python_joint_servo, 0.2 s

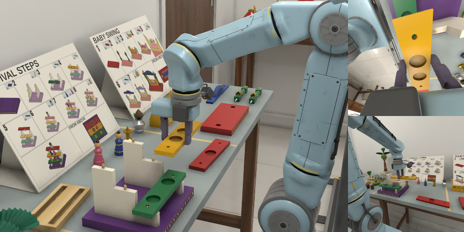R joints 3 -13 -5 128 -23 77 -117, 312 -38 146, 0 0 -100, 100 -1 0, 45. Torso joints 323. Camera -41 933 617, 34 -86 -37, -93 -37 0
arm.servo_j([0.046, -0.233, -0.079, 2.234, -0.403, 1.341, -2.050])
arm.gripper.move(0.045)
torso.move(0.323)

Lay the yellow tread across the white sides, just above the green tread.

arm.servo_j([-0.024, -0.218, 0.059, 2.218, -0.366, 1.348, -1.864])
arm.gripper.move(0.036)
